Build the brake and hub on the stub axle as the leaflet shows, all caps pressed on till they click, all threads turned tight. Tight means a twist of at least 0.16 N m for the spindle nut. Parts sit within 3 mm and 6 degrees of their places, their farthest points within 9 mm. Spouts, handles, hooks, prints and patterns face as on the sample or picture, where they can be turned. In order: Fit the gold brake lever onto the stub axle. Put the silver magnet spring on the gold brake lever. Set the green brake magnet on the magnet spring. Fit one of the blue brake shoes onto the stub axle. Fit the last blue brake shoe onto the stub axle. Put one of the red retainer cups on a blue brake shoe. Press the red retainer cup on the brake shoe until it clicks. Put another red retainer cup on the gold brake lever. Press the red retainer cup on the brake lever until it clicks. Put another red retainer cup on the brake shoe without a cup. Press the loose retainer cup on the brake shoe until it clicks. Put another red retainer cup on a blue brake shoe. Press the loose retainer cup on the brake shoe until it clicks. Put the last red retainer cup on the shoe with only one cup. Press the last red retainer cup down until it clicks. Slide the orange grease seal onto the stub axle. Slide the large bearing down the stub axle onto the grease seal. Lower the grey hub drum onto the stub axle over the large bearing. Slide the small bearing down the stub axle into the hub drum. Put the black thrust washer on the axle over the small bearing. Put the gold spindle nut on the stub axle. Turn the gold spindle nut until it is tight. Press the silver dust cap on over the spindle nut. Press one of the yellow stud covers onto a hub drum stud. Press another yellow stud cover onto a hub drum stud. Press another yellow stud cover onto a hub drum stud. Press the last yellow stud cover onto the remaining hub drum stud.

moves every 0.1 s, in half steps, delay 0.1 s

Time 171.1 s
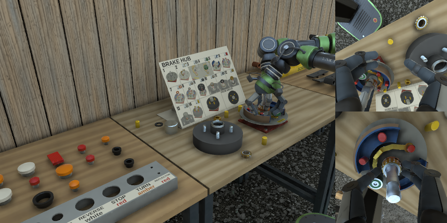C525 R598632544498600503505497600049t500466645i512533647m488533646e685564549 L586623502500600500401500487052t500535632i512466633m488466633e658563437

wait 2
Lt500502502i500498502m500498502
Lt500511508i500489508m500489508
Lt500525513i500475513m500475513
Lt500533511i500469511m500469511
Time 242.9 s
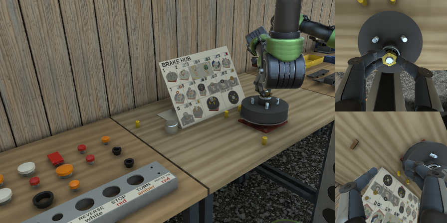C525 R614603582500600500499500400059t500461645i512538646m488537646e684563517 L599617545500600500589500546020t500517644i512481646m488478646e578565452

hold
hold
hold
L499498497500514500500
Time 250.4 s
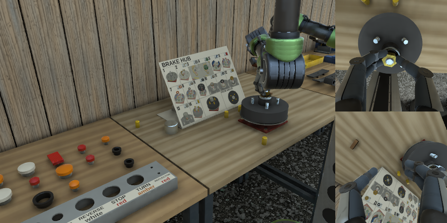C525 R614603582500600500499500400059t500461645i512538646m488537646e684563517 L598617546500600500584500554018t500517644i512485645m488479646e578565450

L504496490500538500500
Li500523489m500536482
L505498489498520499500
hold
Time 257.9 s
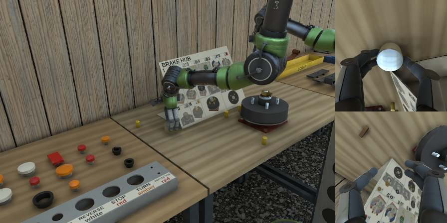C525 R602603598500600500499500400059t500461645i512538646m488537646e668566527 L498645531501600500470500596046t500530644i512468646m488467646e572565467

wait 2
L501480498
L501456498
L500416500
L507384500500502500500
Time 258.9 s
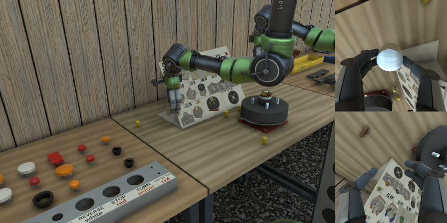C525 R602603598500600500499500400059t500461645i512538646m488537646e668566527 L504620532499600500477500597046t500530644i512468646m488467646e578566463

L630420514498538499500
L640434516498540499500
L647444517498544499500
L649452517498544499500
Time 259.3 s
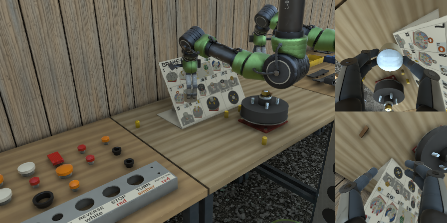C525 R602603598500600500499500400059t500461645i512538646m488537646e668566527 L522610534499600499494501600045t500530644i512468646m488467646e583565458

L651460518499546497500
L653464519499546497500
L656470518499546497500
L656474518499546497500
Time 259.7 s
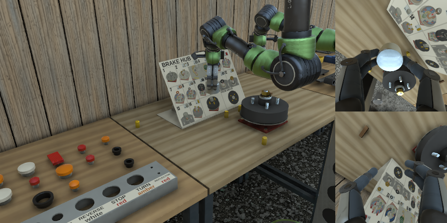C525 R602603598500600500499500400059t500461645i512538646m488537646e668566528 L547603538499600498521502598045t500530644i512468646m488468646e586564448

L657480516498546499500
L657486516498546499500
L657492519498546499500
L657498519499546497500
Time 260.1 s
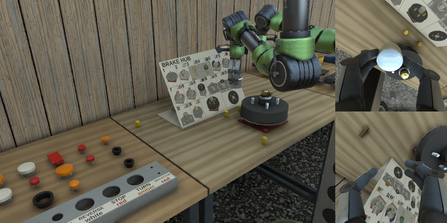C525 R602603598500600500499500400059t500461645i512538646m488537646e668566528 L568600541498600498542503591045t500530644i512468646m488468646e584564445

L654508520499544497500
L647520517499542497500
L616532513499534497500
L582538508499524497500
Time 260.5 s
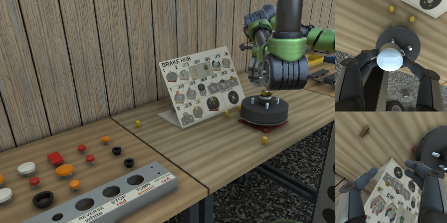C525 R602603598500600500499500400059t500461645i512538646m488537646e668566528 L591602544498600497561504579045t500530644i512468646m488468646e578564447

L546532505
hold
hold
hold
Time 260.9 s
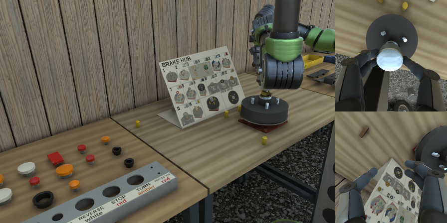C525 R602603598500600500499500400059t500461645i512538646m488537646e668566528 L599606545498600497567503574045t500530644i512468646m488468646e577565449

hold
hold
L502502497
L503506495503500499500
L503514495
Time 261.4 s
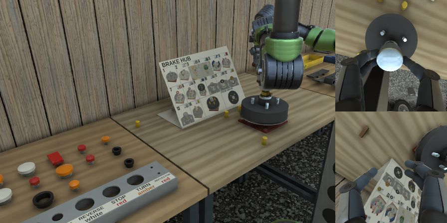C525 R602603598500600500499500400059t500461645i512538646m488537646e668566528 L599607545499600497567503574045t500530644i512468646m488468646e577565449

L503522495t500461482
L502528497
L501532498
L501534498
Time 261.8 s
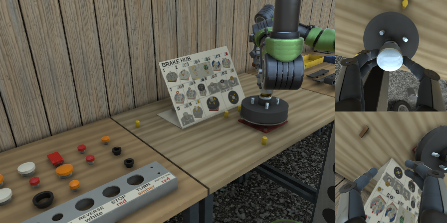C525 R602603598500600500499500400059t500461645i512538646m488537646e668566528 L599611545499600498567502574046t500530644i512468646m488468646e576565448

L501534498
L501536498
L501538498
L501538498
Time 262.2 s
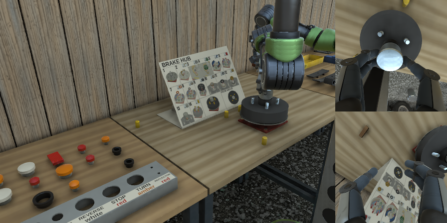C525 R602603598500600500499500400059t500461645i512538646m488537646e668566528 L599616545499600498567502574046t500530644i512468646m488468646e576564448

L502540497
L502540497t500461481i500535488m500535488
hold
hold
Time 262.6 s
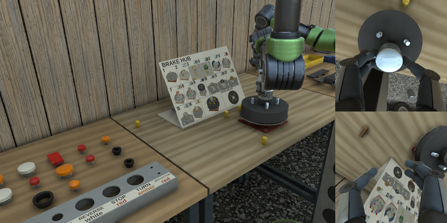C525 R602603597500600500499500400059t500461645i512538646m488537646e668566528 L599618545499600499567502574045t500529643i512466646m488466646e576564448

hold
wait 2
L499520494
L499510494
L499500494498500499500
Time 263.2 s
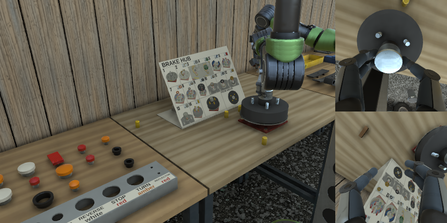C525 R603603598500600500499500400059t500461645i512538646m488537646e668566528 L599618546498600499568502574045t500528643i512465646m488465646e576565448

L499492494
L499490494
hold
hold
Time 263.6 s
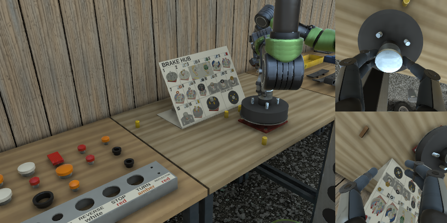C525 R603603598500600499499499400059t500461645i512538646m488537646e668566528 L599617545499600498568503574045t500529643i512466646m488466646e576565448

hold
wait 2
Lt500470488i500527492m500528492
Lt500489498i500510499m500510499
Lt500501500i500499500m500499500
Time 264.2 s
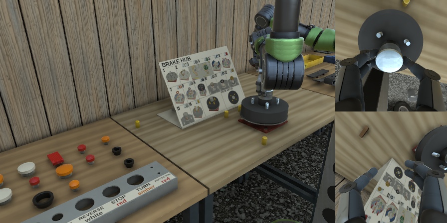C525 R603603598500600500499500400059t500461645i512538646m488537646e668566528 L599617545499600498568502574047t500530644i512466646m488466647e576564447

L502494497t500502500i500498500m500498500
Lt500502500i500497500m500497500
Lt500502500i500496500m500496500
Lt500506501i500496500
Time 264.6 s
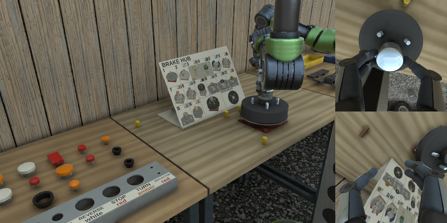C525 R602603598500600500499500400059t500461645i512538646m488537646e668566527 L599616545499600498568502574052t500533644i512463647m488464647e576564447

Lt500507501i500498500
Lt500505501
hold
hold
hold
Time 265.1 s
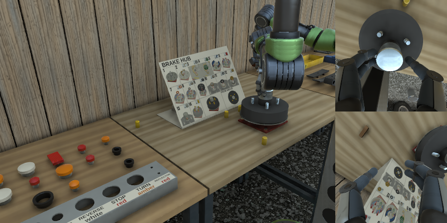C525 R602603598500600500499500400059t500461645i512538646m488537646e668566528 L599616545499600498568502574062t500540645i512461647m488461647e576565448

R506490501 L501480498t500491500i500508500m500508500
R516482508 L498460499t500488500i500512500m500512500
R536476525 L489432498500498500500t500488500i500512500m500512500
R560478539 L472414499500494500500t500498499i500503499m500503499
R576492552 L440406498500484500500t500485496i500511497m500511497
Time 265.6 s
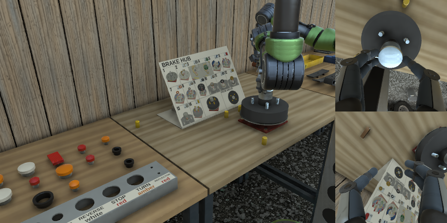C525 R605601600500600500499500400059t500461645i512538646m488537646e668566527 L598610545499600498567502574042t500530645i512470647m488470647e577565448

R581504555 L409410498502476501500t500482494i500514496m500514496
R567518544 L382420498502470501500t500500502i500502501m500502501
R548522529 L368430497501466503500t500503502i500499501m500499501
R525518513 L358442497499464502500t500489497i500510498m500510498
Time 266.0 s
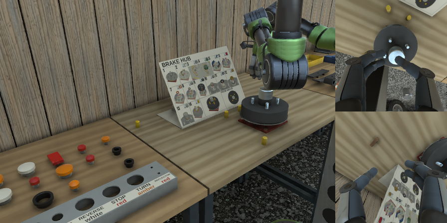C525 R616601608499600499499499400059t500461645i512538646m488537646e669566526 L587598545500600499560501580020t500517642i512480644m488480645e579565448

L354452497499462502500t500502501i500500501m500500501
L349462497500462500500t500493498i500506499m500507499
L349470497502462501500t500509503i500495502m500494502
L347480497501462503500
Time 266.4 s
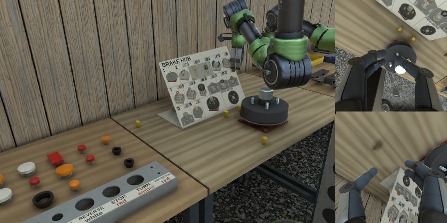C525 R618603610500600499499499400059t500461645i512538646m488537646e669566525 L565590545500600499543501590019t500517643i512481645m488482646e581565453

L346488499501460503500m500495501
L344500498501460503500
L344508498501460503500
L347518497501460503500
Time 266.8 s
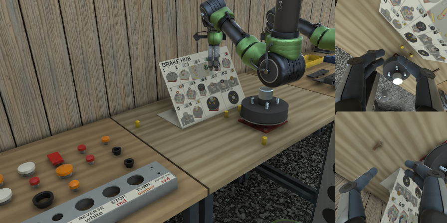C525 R619603610500600500499500400059t500461645i512538646m488537646e670566525 L538587544500600499520501598028t500524645i512478647m488478647e578566463

L347526497500460500500
L348534498500462500500
L351542498502462501500
L356552498501464503500
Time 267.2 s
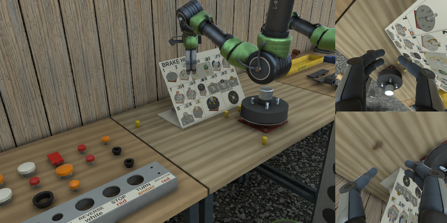C525 R618603610500600500499500400059t500461645i512538646m488537646e670566525 L515591544501600499500501600029t500524645i512478647m488478647e570565470

L358560497501464503500
L362570500501464503500
L366578500501466503500
L372586499501468503500
